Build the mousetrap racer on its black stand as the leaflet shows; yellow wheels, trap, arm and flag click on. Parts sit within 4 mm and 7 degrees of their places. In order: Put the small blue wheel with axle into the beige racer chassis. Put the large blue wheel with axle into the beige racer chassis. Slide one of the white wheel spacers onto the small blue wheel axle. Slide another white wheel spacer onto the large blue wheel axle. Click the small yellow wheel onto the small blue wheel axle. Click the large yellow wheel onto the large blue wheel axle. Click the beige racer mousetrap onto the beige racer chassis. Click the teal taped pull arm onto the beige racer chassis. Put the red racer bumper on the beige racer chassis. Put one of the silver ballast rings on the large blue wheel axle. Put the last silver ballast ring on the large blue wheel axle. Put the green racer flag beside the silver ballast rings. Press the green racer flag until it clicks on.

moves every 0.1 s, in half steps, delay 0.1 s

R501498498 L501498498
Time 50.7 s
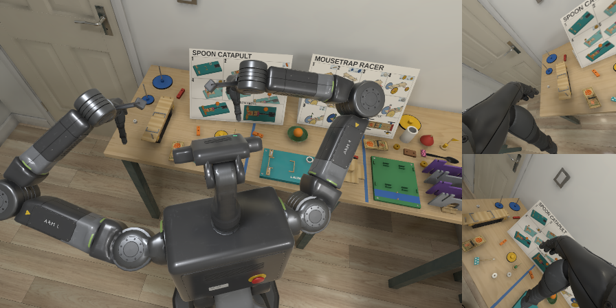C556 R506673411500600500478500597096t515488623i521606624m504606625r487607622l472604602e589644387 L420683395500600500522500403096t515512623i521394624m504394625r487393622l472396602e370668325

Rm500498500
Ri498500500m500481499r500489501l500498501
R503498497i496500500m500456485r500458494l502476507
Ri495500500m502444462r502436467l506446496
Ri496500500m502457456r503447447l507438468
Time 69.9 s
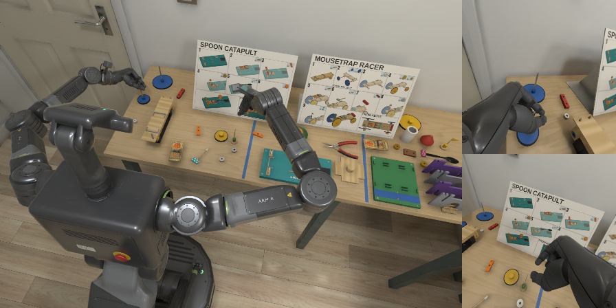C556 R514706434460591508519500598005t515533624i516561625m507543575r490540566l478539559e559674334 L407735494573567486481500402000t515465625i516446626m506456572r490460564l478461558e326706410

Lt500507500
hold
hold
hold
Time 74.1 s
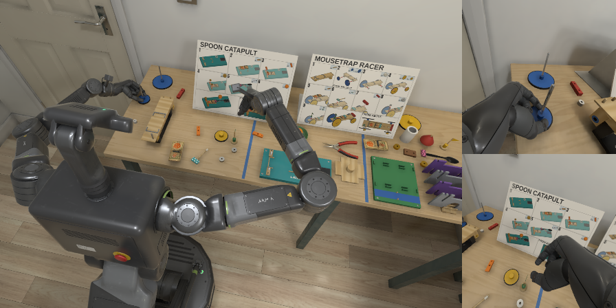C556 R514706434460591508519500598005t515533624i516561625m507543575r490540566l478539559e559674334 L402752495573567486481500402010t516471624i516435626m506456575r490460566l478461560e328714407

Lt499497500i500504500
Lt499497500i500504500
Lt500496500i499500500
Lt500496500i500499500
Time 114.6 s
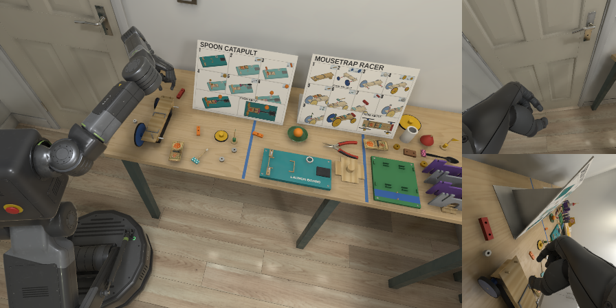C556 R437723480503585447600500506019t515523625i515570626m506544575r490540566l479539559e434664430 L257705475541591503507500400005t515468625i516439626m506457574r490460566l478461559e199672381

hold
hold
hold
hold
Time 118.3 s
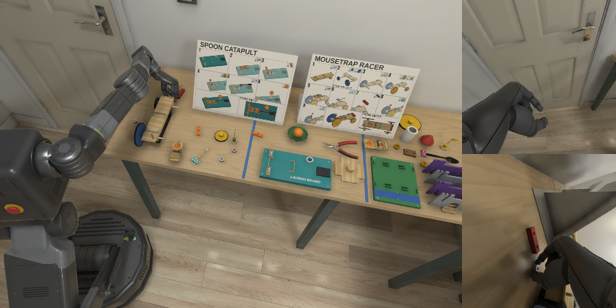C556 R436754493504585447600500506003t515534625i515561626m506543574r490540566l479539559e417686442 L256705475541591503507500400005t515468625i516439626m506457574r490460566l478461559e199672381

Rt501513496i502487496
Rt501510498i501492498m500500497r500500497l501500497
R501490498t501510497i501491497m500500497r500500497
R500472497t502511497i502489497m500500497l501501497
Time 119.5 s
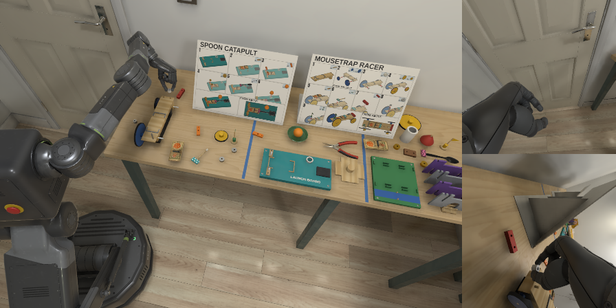C556 R436736493503585447600500506003t515535624i515560625m507544566r490541559l479541553e420676440 L256705475541591503507500400005t515468625i516439626m506457574r490460566l478461559e199672381

hold
R491494498507494504500e513480490 L520502501
R481490497516486509500e534462479 L542506506498500499500
R473484498522480514500e550458466 L568512513496500499500
R470484498524476515500 L587514518494500498500
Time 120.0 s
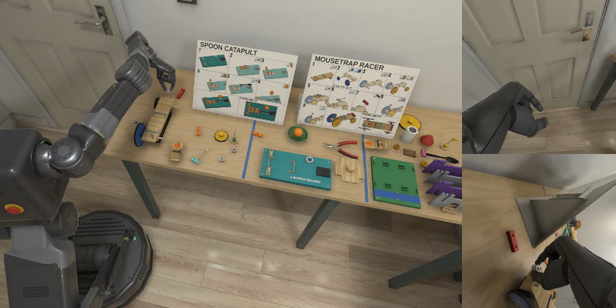C556 R434735493503587452599502511003t515535624i515561625m507544566r490541559l479541553e423673438 L260706476541591502507499400005t515468625i516439626m506457574r490460566l478461559e200672383

R467484499526476516500 L601518520493500499500
R467484499526476516500 L603520521494500498500
R467484499527476518500 L605520521494500498500e549480575
R467482499527476515500 L603520521493500496500e558480577
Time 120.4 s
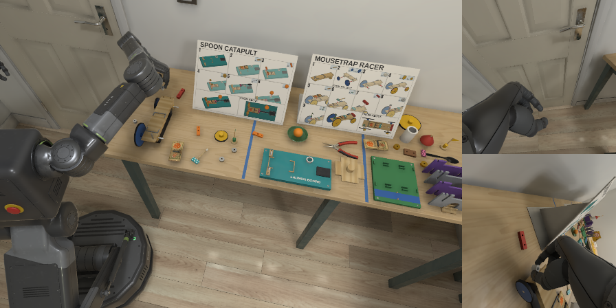C556 R427733493500595467596509528003t515535624i515561625m507544566r490541559l479541553e434667431 L278710480542591498506495400005t515468625i516439626m506457574r490460566l478461559e207668397

R469484497527476515500 L603518521494498498500e562484576
R467482499526476516500 L603520521494498498500e567488572
R469486497524476518500 L603522521494500498500e571492571
R467484499524476518500 L603520521494500498500e577496564
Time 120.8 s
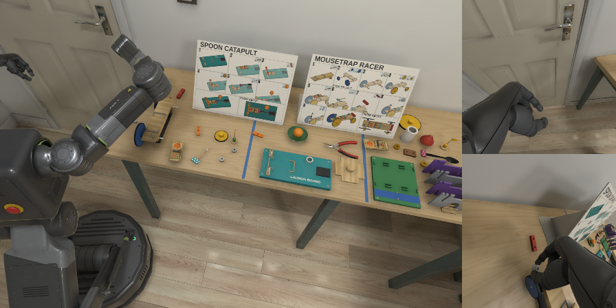C556 R421730494494599485588512546003t515535624i515561625m507544566r490541559l479541553e443665423 L299714485544590494507490401005t515468625i516439626m506457574r490460566l478461559e219664412

R467482499526476519500 L603518521495500496500e581498563
R467482499524474521500 L603518521495500496500
R469484497522474521500 L601520520494500498500
R469486500520474522500 L601520520494500498500
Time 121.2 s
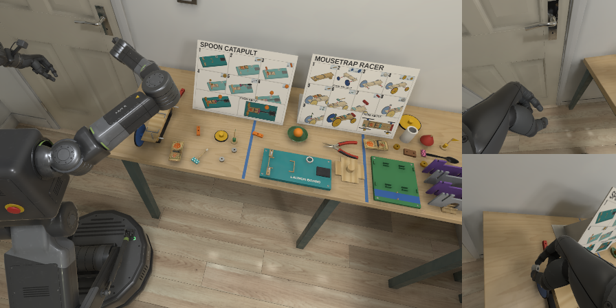C556 R414727495482598499577514562003t515535624i515560625m507544566r490541559l479541553e450666416 L320719489546588490506485401005t515468625i516439626m506457574r490460566l478461559e234664424

R467486501519476524500 L598520520494498498500e593512545
R469486500518476525500 L590518521495498496500e584512534
R466484500516474524500i501494499m500500501 L571514515495500496500e572512526
R469486500515474526500 L548508509
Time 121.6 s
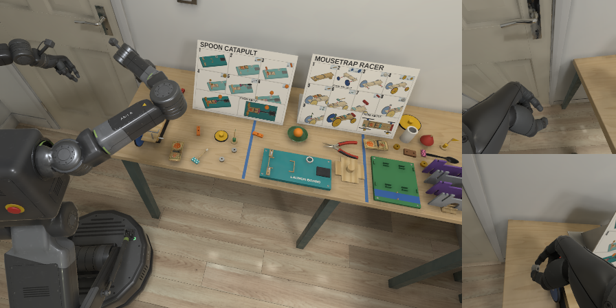C556 R407725495466594507563516576003t515535624i515560625m507544566r490541559l479541553e456670409 L340723494547587486506481402005t515468625i516439626m506457574r490460566l478461559e252666434

R467486501515474526500 L523502504
R470486501514474527500t501506498i501493498
R469486503512474526500
R469488503511476527500t501507498m500500499
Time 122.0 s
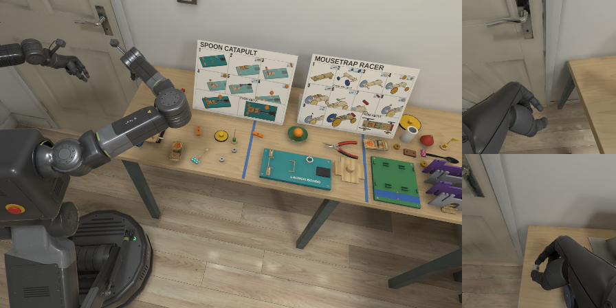C556 R400722496449586508544518588002t515535624i516561626m507544567r490541559l479541553e459674404 L347725496548587484506479402005t515468625i516439626m506457574r490460566l478461559e258668436

R469488503511474527500t501506498i500494498
R472488502511474527500t501506499e504510495
R471486504511474527500
R469486505511474527500m500500501
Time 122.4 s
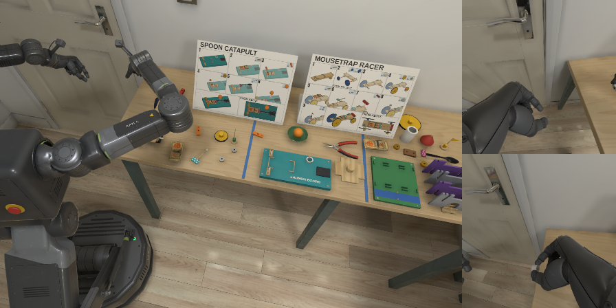C556 R394720496433574503525518595003t515534624i515560626m507544566r490541559l479541553e460677403 L346725496548587485506479402005t515468625i516439626m506457574r490460566l478461559e258668436

R468488504511474527500
R468488504511474527500
R472488502511478525500
R476490501509482521500
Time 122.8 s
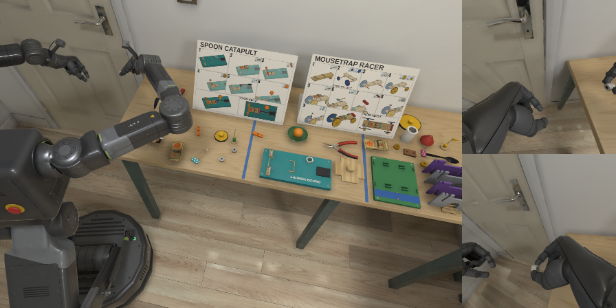C556 R388717497420560495504514599003t515534625i515560626m507544567r490541559l479541553e460681405 L346725496548587485506479402005t515468625i516439626m506457574r490460566l478461559e258668436

R486492498505488512500
hold
R497496497
hold
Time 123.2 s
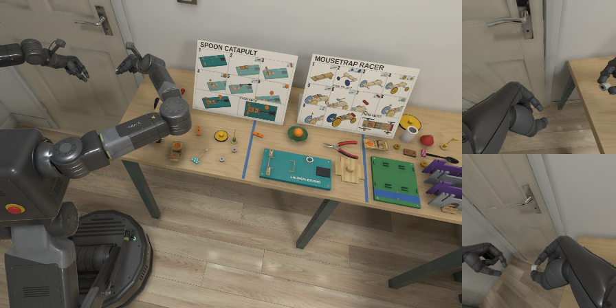C556 R385716498415552490494510599003t515534625i515560626m507544567r490541559l479541553e459685407 L346725496548587485506479402005t515468625i516439626m506457574r490460566l478461559e258668436

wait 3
R494498498 L497498497
L495498496
hold
hold
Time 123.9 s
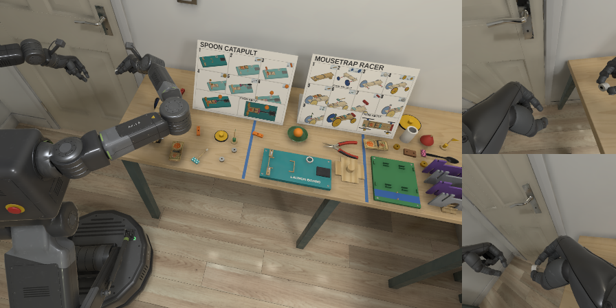C556 R384716498416552490494510599003t515534625i515560626m507544567r490541559l479541553e459685407 L346725495548587485506479402005t515468625i516439626m506457574r490460566l478461559e258668436

hold
B500499499
B499492491
B497479476
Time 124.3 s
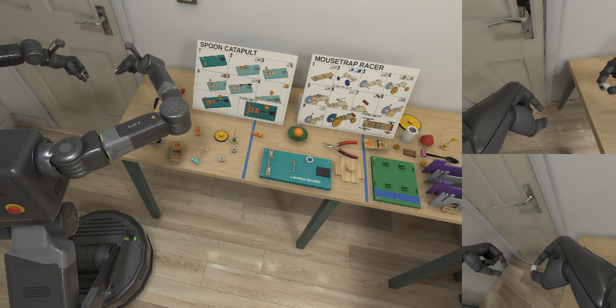C556 R385716498416553490495510599003t515534625i515560626m507544567r490541559l479541553e459685407 L346725495548586485506479402005t515468625i516439626m506457574r490460566l478461559e258668436

B494465459
B492453447
B491449442
B492449442
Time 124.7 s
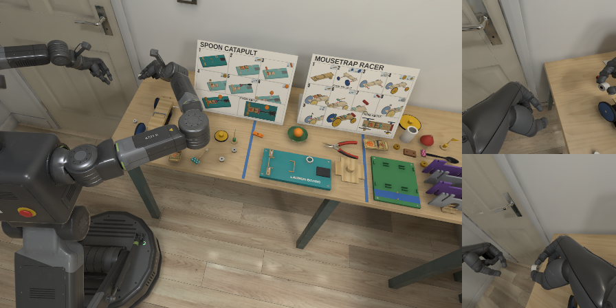C556 R417716489415553500506510599003t515534625i515560626m507544567r490541559l479541553e476685392 L379725491546586479494479402005t515468625i516439626m506457574r490460566l478461559e279668441

B493456449
B495467462
L487498502 B497482479
hold
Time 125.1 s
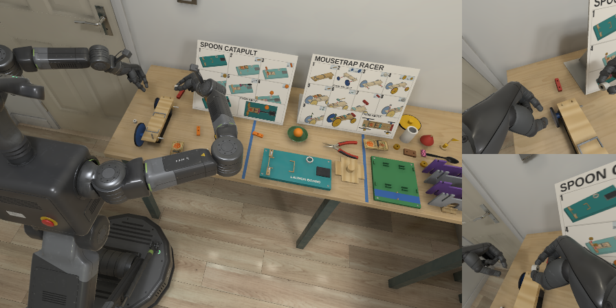C556 R452716474415552511519510598003t515534625i515560626m507544567r490541559l479541553e499685369 L414725481542587473481480404005t515468625i516439626m506457574r490460566l478461559e311668446

hold
hold
hold
hold
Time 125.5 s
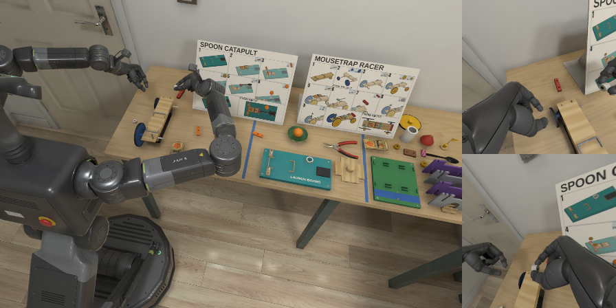C556 R450716475416553511519510598003t515534625i515560626m507544567r490541559l479541553e500685368 L413725482543586473481479404005t515468625i516439626m506457574r490460566l478461559e312668446

hold
hold
hold
hold
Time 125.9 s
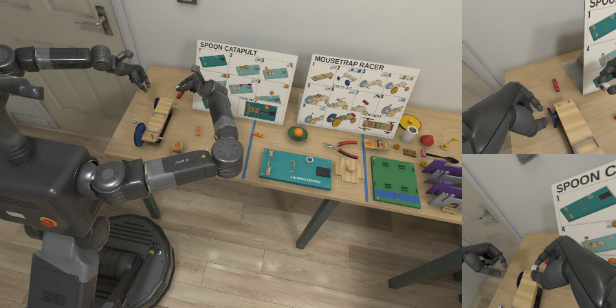C556 R452716474416552512520510597003t515534625i515560626m507544567r490541559l479541553e501685367 L414725482542587473481479404005t515468625i516439626m506457574r490460566l478461559e313668446

hold
R500500497 L500500497
R500518497 L500512497
R500540497 L500528497
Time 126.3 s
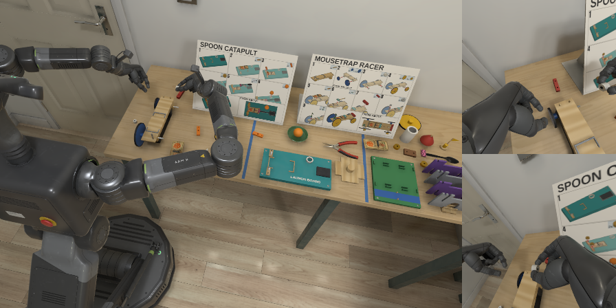C556 R452717474416553511520510597003t515534625i515560626m507544567r490541559l479541553e501685367 L414725482542587473481479404005t515468625i516439626m506457574r490460566l478461559e313668446

R500570497 L500550497
R503590497 L503566497
R504604495 L503576497e512540505
R504598495 L503570497e513534503
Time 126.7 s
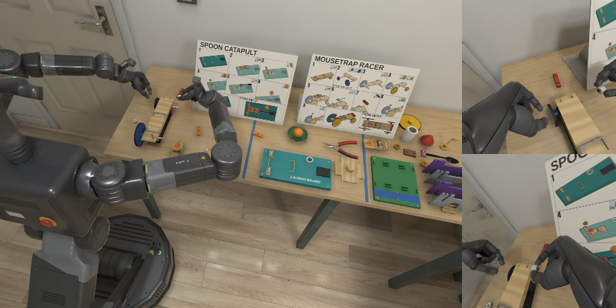C556 R452732474416553511520511598003t515534625i515560626m507544567r490541559l479541553e500691368 L415736481542587473481479404005t515468625i516439626m506457574r490460566l478461559e314673447

R501578496 L501556496e512528502
R498554496 L500538497e507522501
R498526496 L498518499e507514501
R498508499500502500500 Le503504500
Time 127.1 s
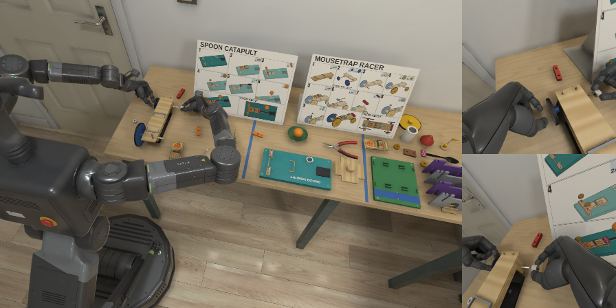C556 R453747473416552511520510598003t515534625i515560626m507544567r490541559l479541553e499698369 L415747481542586473481479404005t515468625i516439626m506457574r490460566l478461559e316679448

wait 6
R498496499
hold
hold
R490494499501498498500 L503498497
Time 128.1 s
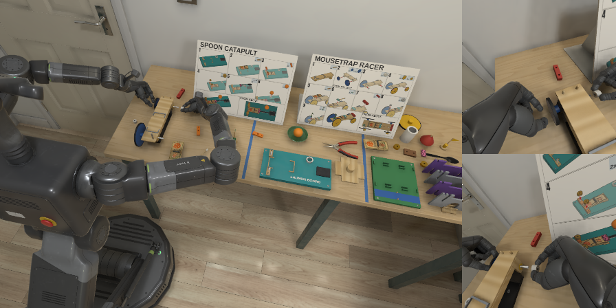C556 R453747473416552512520511597003t515534625i515560626m507544567r490541559l479541553e499699369 L415747481542587473481479404005t515468625i516439626m506457574r490460566l478461559e317679448

R482492503500496497500 L509498495
R481494505 L514498496
R485496503 L513498498
R487498500 L507498498
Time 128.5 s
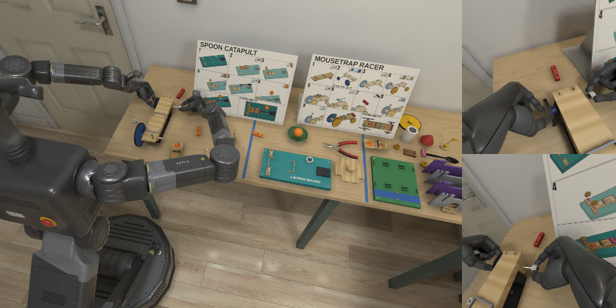C556 R451746474416553510519510598003t515534625i515560626m507544567r490541559l479541553e498699371 L418747481542587473481479404005t515468625i516439626m506457574r490460566l478461559e318679448

R488496498
hold
R496498499
hold
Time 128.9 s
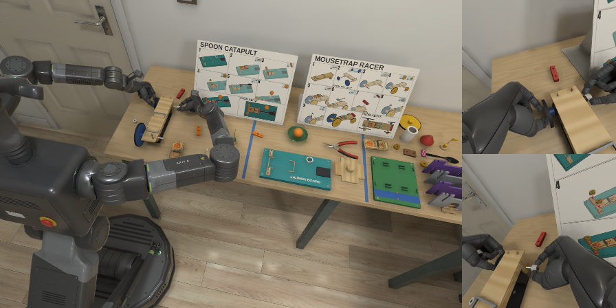C556 R449746474416553510519511598003t515534625i515560626m507544567r490541559l479541553e498698371 L418747481542587473481479404005t515468625i516439626m506457574r490460566l478461559e319680448

hold
hold
R492498501
R482498503
R476498503
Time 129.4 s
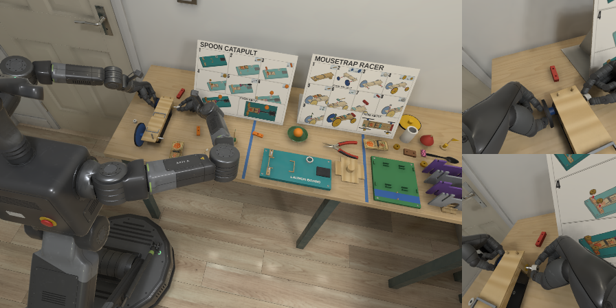C556 R448747474416553510519511598003t515534625i515560626m507544567r490541559l479541553e498699371 L418747481542587473481479404005t515468625i516439626m506457574r490460566l478461559e319680448

R477496502
R484496500
hold
hold
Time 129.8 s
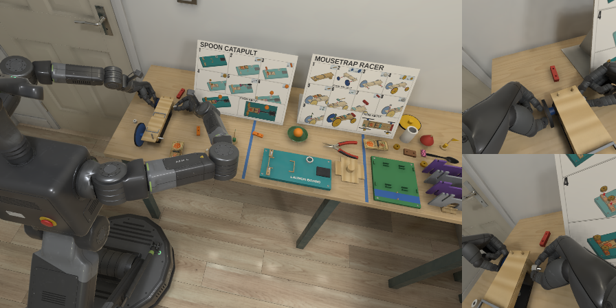C556 R445747475416553510519511598003t515534625i515560626m507544567r490541559l479541553e498698372 L418747481542587473481479404005t515468625i516439626m506457574r490460566l478461559e319680448

hold
Rt500504499i500497499
Rt500499500i500499500
Ri500501500
Rt500498500i500502500
Rt500498500i500502500
Rt500497500i499503500
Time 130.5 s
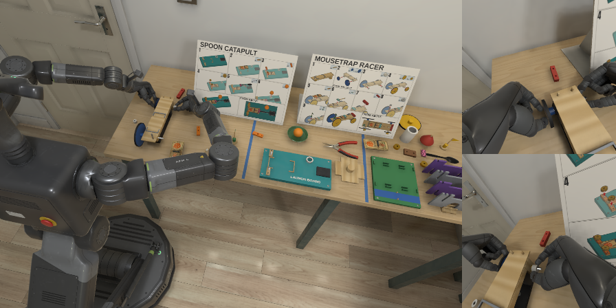C556 R445747475416553510519510598006t515532625i515562626m507544567r490541559l479541553e498698373 L418747481542587473481479404005t515468625i516439626m506457574r490460566l478461559e319680448

Rt500493500i499507500m500500502r500500502l500499502
Ri499506500m500500505r500498503l500499504
Ri500504500m500500505r500498503
Rm500499504r500499503l500499504
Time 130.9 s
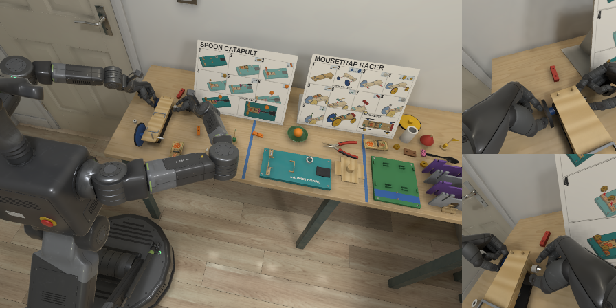C556 R445747475416553510519510598015t515526625i515568626m507544570r490540561l479540556e498698373 L418747481542587473481479404005t515468625i516439626m506457574r490460566l478461559e319680448

Rm499500502
Rm499500502r500500502
Rr500500502
Rm500500501
R504490498r500501501e502492501
R514480496r500501501e504486495
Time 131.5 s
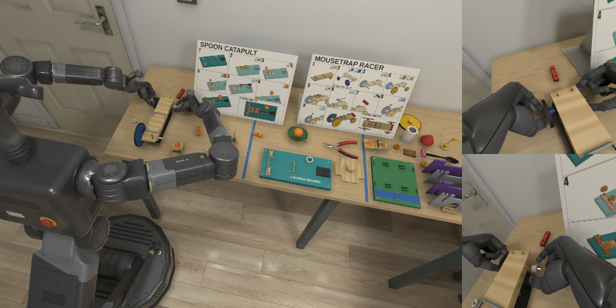C556 R445747475416553510519511598016t515525625i515569626m506543574r490539565l478539559e498698373 L418747481542587473481479404005t515468625i516439626m506457574r490460566l478461559e319680448

R529462493 L493496499
R540444489 L486496501
R544438488 L480498502
R537444490 L477498502
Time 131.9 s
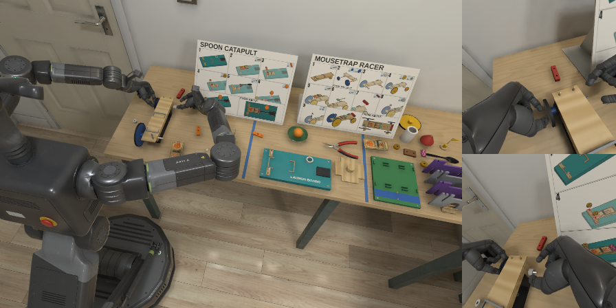C556 R452739474416553511519510598016t515525625i515569626m506543574r491540566l478539559e499695370 L417747481542587473481479404005t515468625i516439626m506457574r490460566l478461559e318680448

R524462494 L480498502
hold
hold
hold
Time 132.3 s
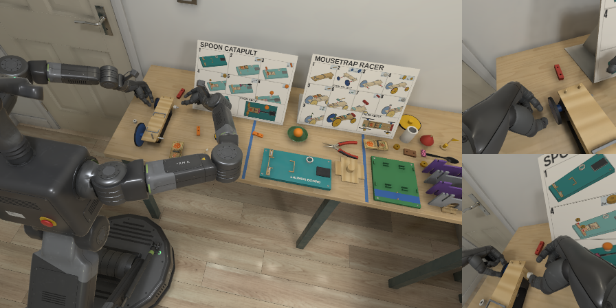C556 R456733473416553510519510598016t515525625i515569626m506543574r491540566l478539559e500692367 L414747482542586473481479404005t515468625i516439626m506457574r490460566l478461559e315680448

hold
hold
R484488494499496489500t500498500i500501500 L479488498
R470478493495492478500 L456478500503500500500
R454468493495490469500 L426464503506500500500e433468496
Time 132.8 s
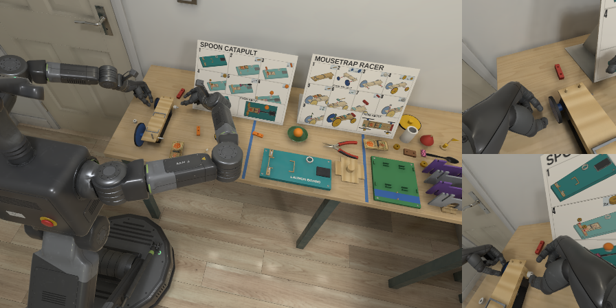C556 R455732473418557509518510598017t515525625i515569626m506543574r491540566l478539559e500692367 L412746481542587473481479404005t515468625i516439626m506457574r490460566l478461559e314679448

R447468492493488465500 L407456502506500500500e418464491
R445472491494488464500 L395452503507500501500e404464484
R447478489495488462500e488450529 L392452501507500501500e403472479
R447484489498488462500e486452530 L392452501507502501500e401472472
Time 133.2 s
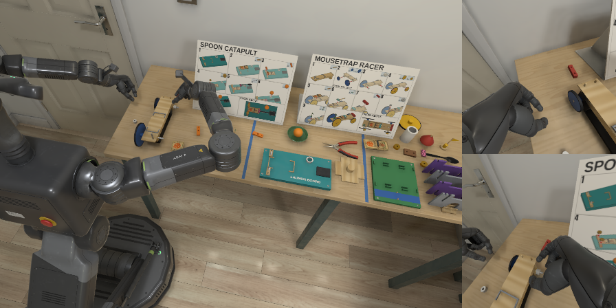C556 R445728471433574500513511599018t514523625i515570626m506543574r491540566l478539559e499683371 L394738482542588478481484403005t515468625i516439626m506457574r490460566l478461559e298673446

R444486489501486462500e484456531 L394450502506502502500
R441492487502486463500e482462534 L391450502506500502500
R439494488504486464500e478464539 L392450504507500501500
R442496488502486463500e474462543 L394452502507500501500
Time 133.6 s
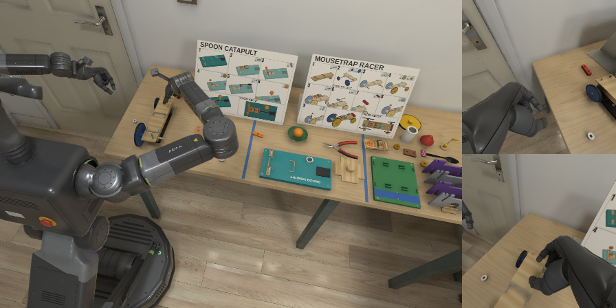C556 R436726468455589496506507600018t514523625i515570626m506543574r491540566l478539559e496674377 L373728483541589482481489402005t515468625i516439626m506457574r490460566l478461559e279667439

R442496488502486463500e471464546 L394452502506502502500
R442496488502486463500e466464547 L394450502506500502500
R441496487504486464500e459458549 L394450502507500501500
R441498487504486464500e455458551 L395452501507500501500
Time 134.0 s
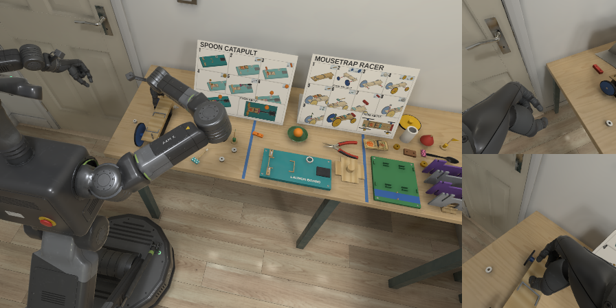C556 R425726466479598495498505600018t514523625i515570626m506543574r491540566l478539559e491667385 L352719483541590486481493402005t515468625i516439626m506457574r490460566l478461559e261666427

R443498486504486464500 L395454501507502501500
R444498489502486463500 L398450503507502501500
R445502488502486463500 L404454503506500500500
R446508486505486463500 L422462502504500501500
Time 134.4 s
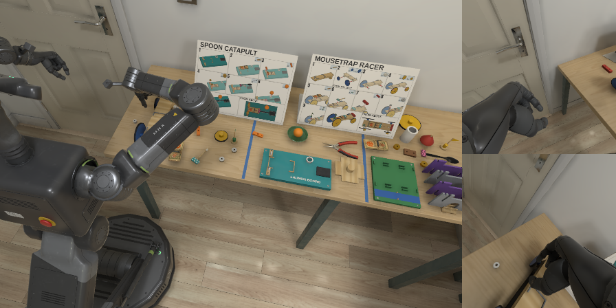C556 R415727464504600497489504599018t514523625i515570626m506543574r491540566l478539559e481659395 L331710484540591490480498402005t515468625i516439626m506457574r490460566l478461559e248669414

R450514484508486465500 L445472500
R455520485508484465500 L473484498502500501500
R458526488510484467500
R461534488510484467500e424492546
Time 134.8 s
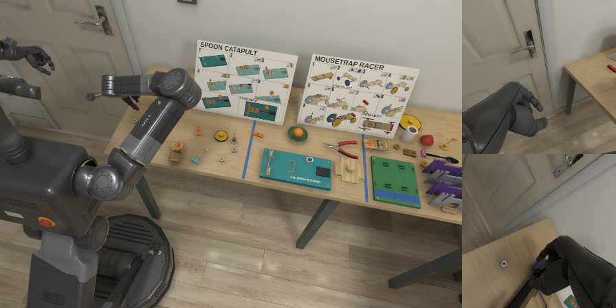C556 R406730462529596504480502598018t514523625i515570626m506543574r491540566l478539559e468654405 L321705484540591492481500402005t515468625i516439626m506457574r490460566l478461559e243672407

R463536488511484468500e419496544
R468532489512486471500e428504539
R472526490509488476500e449520533
R485516493506492487500
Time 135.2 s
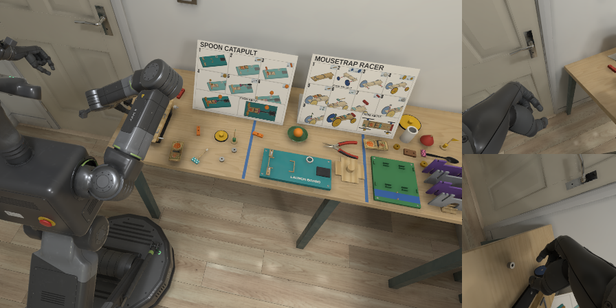C556 R399736460547587515470500595018t514523625i515570626m506543574r491540566l478539559e453653414 L321705484540591492481500402005t515468625i516439626m506457574r490460566l478461559e243672407

hold
R501498498500500500500
hold
hold
